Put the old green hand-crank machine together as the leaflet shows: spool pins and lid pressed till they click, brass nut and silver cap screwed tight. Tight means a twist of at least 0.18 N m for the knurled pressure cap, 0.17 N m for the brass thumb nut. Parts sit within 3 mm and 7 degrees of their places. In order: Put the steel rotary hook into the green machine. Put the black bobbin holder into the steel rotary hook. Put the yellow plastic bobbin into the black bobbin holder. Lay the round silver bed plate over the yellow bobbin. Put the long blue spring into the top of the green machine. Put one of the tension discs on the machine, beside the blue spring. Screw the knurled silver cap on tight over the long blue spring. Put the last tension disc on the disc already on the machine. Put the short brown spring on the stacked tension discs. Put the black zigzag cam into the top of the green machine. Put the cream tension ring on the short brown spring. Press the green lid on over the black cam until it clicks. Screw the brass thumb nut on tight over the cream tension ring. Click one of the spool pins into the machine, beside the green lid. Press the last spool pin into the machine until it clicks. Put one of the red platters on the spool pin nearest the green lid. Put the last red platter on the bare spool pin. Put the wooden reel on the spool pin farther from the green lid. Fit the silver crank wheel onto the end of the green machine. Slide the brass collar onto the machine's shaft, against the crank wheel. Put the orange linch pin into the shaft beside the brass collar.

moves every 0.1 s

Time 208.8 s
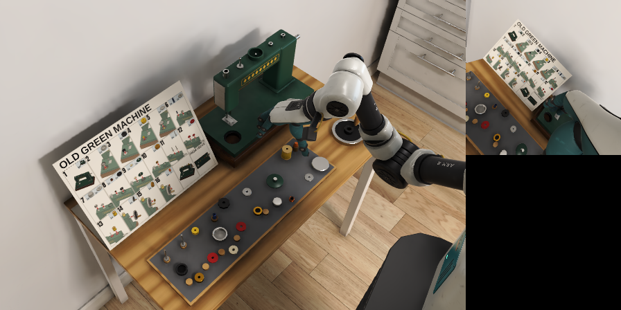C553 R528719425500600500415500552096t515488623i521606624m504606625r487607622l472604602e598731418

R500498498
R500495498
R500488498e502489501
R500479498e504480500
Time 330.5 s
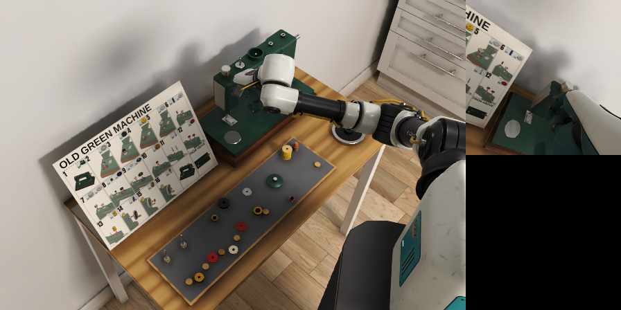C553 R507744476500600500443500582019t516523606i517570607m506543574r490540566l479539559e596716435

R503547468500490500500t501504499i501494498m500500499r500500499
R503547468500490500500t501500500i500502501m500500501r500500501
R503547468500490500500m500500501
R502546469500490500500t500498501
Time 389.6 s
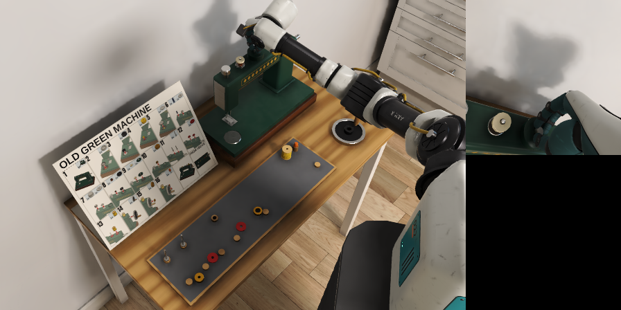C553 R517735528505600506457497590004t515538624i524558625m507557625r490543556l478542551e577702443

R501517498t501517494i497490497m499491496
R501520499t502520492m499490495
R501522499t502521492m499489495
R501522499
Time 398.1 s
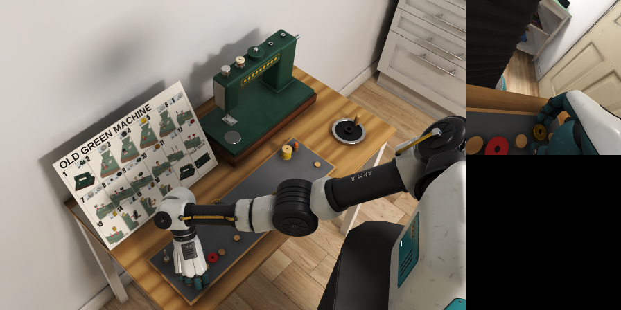C553 R476800377501600497525496403033t515523624i524571625m507571625r490540566l479539559e532717379

hold
R501499498t499501500i500498500m500498500
R502500498t500504500i500495500m500495500
hold
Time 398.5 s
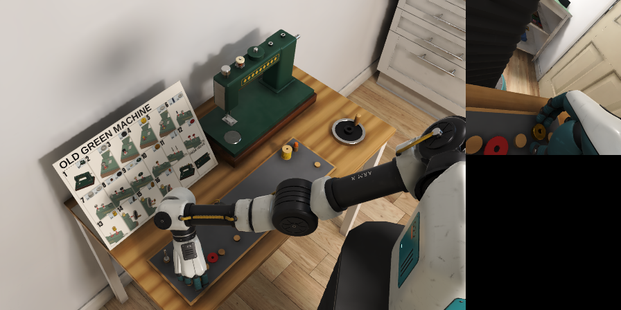C553 R476800377501600497525497403029t515524624i524568625m507568625r490540566l479539559e532717379

Ri500495500m500495500
Rt500505500i500495500m500495500
Ri500495500m500495500
Rt499500500i500495500m500495500
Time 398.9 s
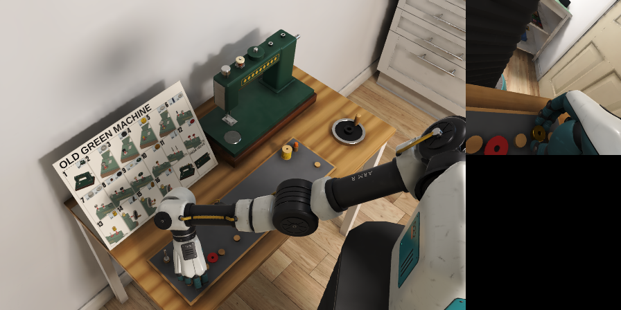C553 R476799377501600497525497403021t516526625i524562626m507562625r490540566l479539559e532717379

R502500498i500495500m500495500
Rt500502500i500499500m500499500
R502499499t500507499i499499499m500500499r500500499
R501496499t501512497i499497498m500498498r500500497l501500498
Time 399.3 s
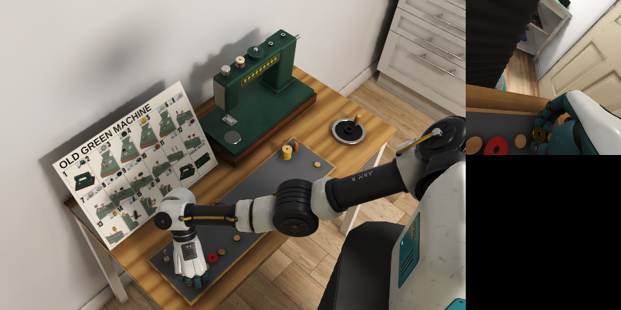C553 R476799377501600497525497403019t515527625i524561625m507561625r490540565l479539559e532717379

R502491499
R501482502500501500500i499495499m499495499r500500497l501501497
R504476507500503500500t500508499r500500497
R506471520500508500500r500500497l501500497
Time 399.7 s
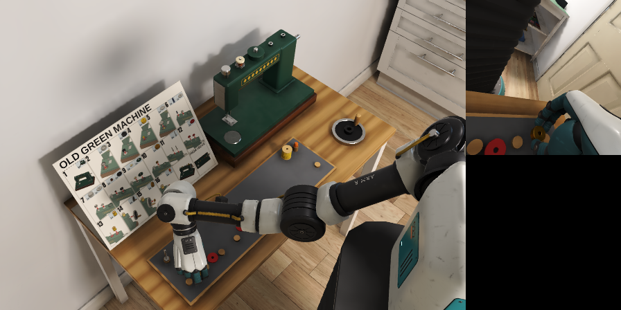C553 R476793379501600497523497403018t515528624i524561626m506560626r490540562l479540556e537722378

R510470531500513500500t501509498r500500497l500500498
R512470542500517500500
R513470547500519500500m500496498r500501497l500500498
R513470550500520500500
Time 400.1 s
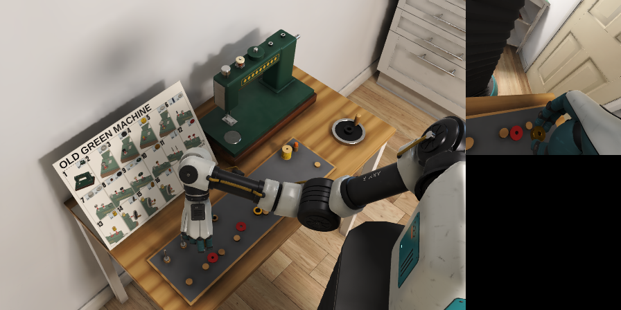C553 R481781396500600497499497400018t515528624i524561626m506560625r490540558l479539553e548729388

R514470550500520500500
R514470550500520500500r499501499l500501499
R514470549500520500500
R514470549500520500500
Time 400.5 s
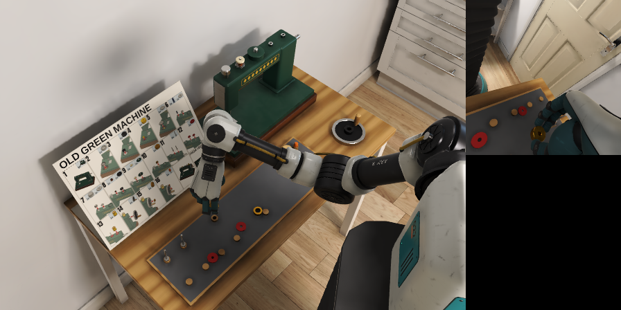C553 R486771414499600497475497403018t515528624i524561626m506560625r490541557l479540552e560730405

R514470550500520500500r500501499l500501499
R514469550500520500500
R514470550500521500500
R514470549500521500500
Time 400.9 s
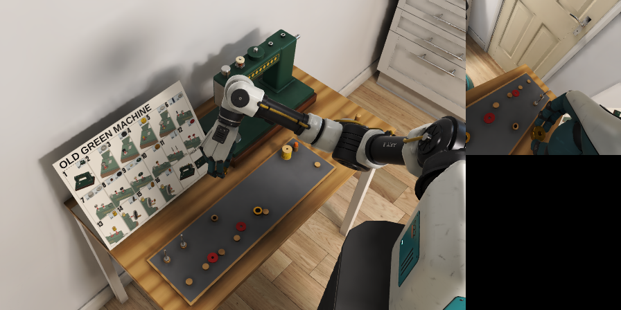C553 R492758437498600497445497416018t515528624i524561626m506560625r490542556l478541551e572723423

R513470549500520500500
R513470548500520500500
R513470549500520500500
R514470549500520500500
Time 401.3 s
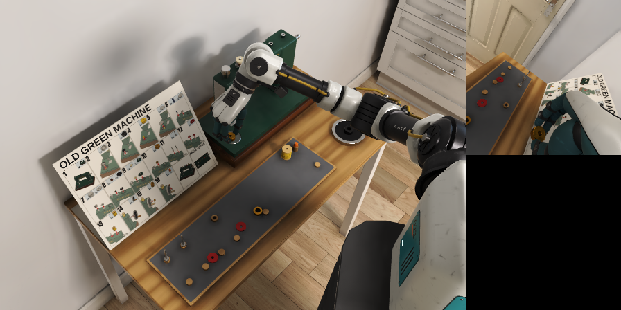C553 R498746458498600498424497435018t515528624i524561626m506560625r490542556l478541551e583711438

R514470550500520500500
R513470549500520500500
R513470550500520500500
R513470549501520500500
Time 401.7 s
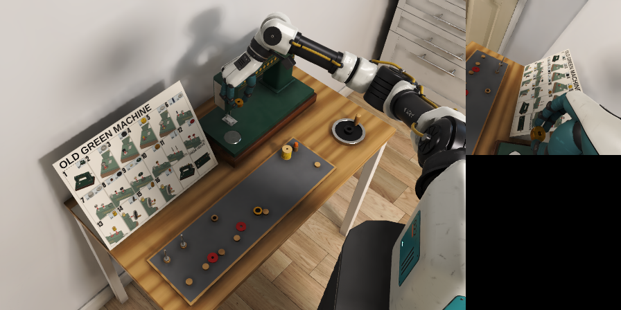C553 R503735478497600498409496459018t515528624i524561626m506560625r490542556l478541551e590699446

R513470549501520500500
R512471550501521500500
R509474550501520500500
R503481551501520500500
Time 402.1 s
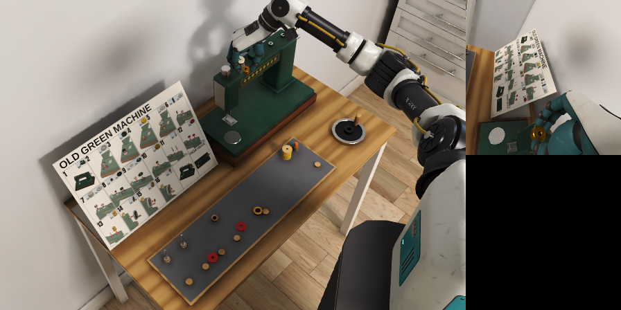C553 R508724499497600499401496486018t515528624i524561626m506560625r490542556l478541551e590691450

R497489551500519500500
R493499543500516500500
R491506530501512500500
R494509516501507499500
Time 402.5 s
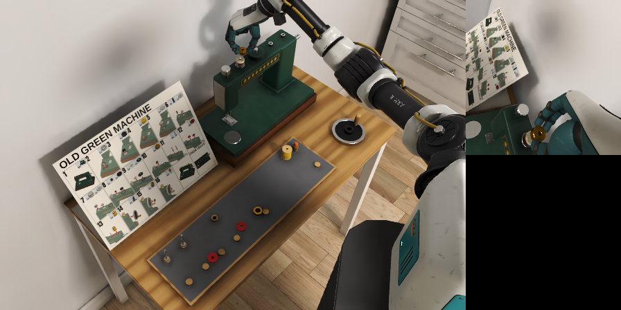C553 R505725516496600499400496508018t515528624i524561626m506560625r490542556l478541551e572688448

R497508505501503499500
R500504499t500509498i499495498r500501499l500501500
hold
hold
